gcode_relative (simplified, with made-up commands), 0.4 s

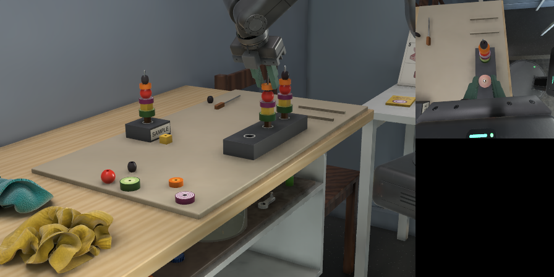R 459 147 157, 17 -47 -87, -94 -34 0, 28. Base. Camera -524 1080 461, 75 -58 -31, -62 -79 -3

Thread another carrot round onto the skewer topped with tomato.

G91 G1 X0.1 Y0.2 Z-2.9 A0.0 B0.0 C0.0 S40.0
